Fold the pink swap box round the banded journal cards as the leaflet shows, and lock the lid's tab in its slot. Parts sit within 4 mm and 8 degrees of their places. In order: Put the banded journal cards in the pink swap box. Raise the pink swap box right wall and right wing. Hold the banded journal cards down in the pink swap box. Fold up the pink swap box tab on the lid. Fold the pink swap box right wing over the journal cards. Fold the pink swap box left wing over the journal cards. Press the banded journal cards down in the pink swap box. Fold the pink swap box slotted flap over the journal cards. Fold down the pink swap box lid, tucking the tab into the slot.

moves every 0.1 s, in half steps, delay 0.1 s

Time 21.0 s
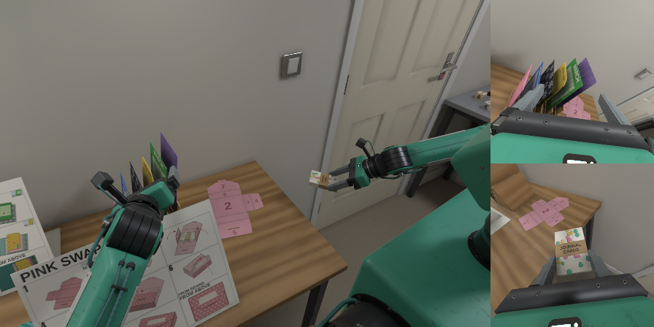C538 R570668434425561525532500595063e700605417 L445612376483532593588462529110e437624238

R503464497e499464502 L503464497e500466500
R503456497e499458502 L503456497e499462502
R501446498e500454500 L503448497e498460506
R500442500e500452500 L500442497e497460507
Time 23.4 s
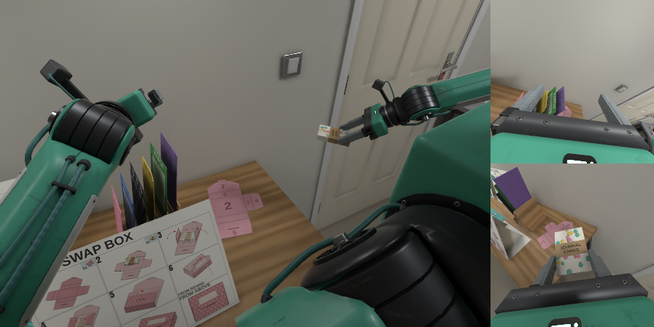C538 R570621434425561525532500595063e700559417 L445565376483532593588462529110e437577238

hold
B500494504
L503498497 B499483511
B499470520
R510500503 B499458527
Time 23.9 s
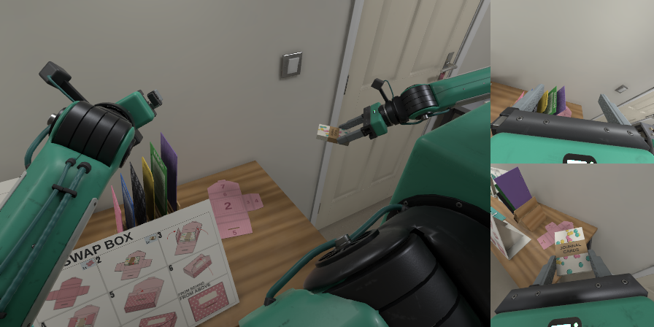C538 R570621435425562523530500596063e703559423 L446566374481532593587461531110e445577236

B499448533
B498442538
B499438541
B499436541
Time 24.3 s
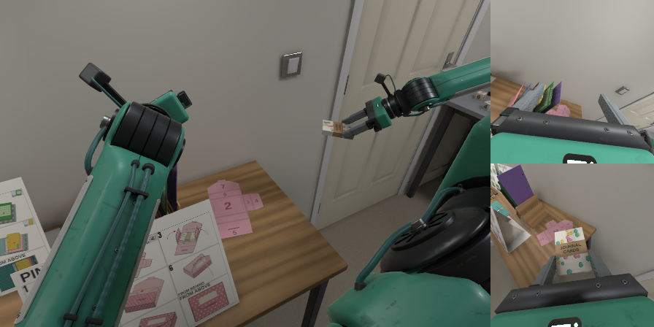C538 R577621445422561515520500598063e708559448 L460565371472532590584462539110e472577233

B499438540
B499445537
B499450533
B499461525
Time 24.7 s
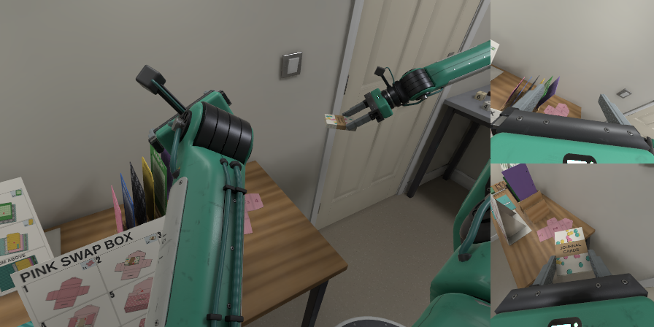C538 R581621456421561506508500600063e711559473 L474565369461532586578462549110e501577233

B499472518
B499486509
hold
hold
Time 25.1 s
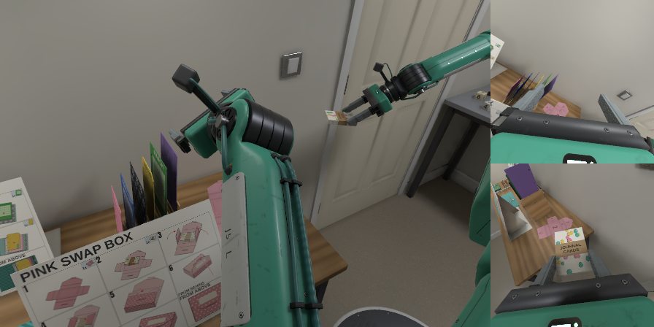C538 R583621461421561502504500600063e711559481 L479565369458532585576462553110e510577234

hold
hold
hold
hold
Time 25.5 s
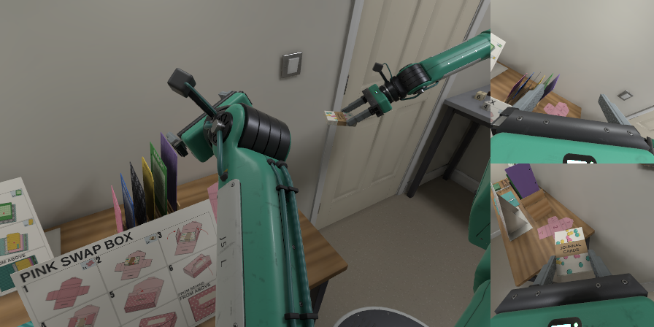C538 R582621460421561503504500600063e712559480 L478565368458532585576462552110e510577234

Re501510502
Re505522497 Le498502504
Re507526495
Re507526495
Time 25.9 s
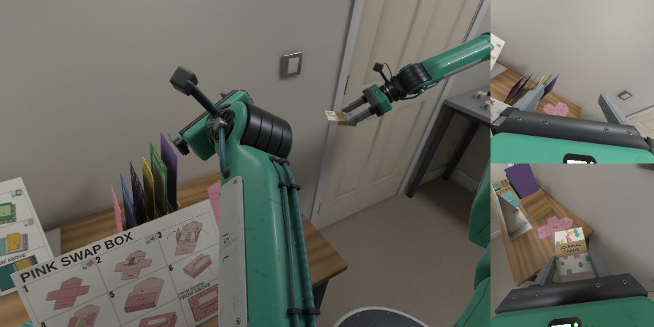C538 R582621460421561503504500600063e713562480 L478565369458532585576462552110e510577234

Re507526495
Re505522497
Re502522496
R502498499e507526495
